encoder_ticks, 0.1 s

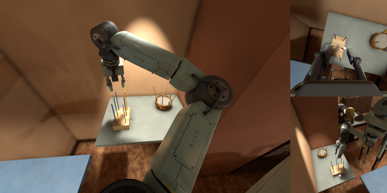R joints 69 111 -61 107 -76 97 -129, 699 -79 306, 34 -4 -94, -12 -99 0, 49. Torso joints 615. Base. Head -24 38. Camera 235 -35 577, 72 -32 -62, -41 -91 0
2837,3312,1359,3260,1184,3156,581,49,615,0,0,2048,1773,2483

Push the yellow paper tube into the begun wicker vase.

2855,3281,1333,3285,1102,3093,588,26,615,0,0,2048,1773,2483
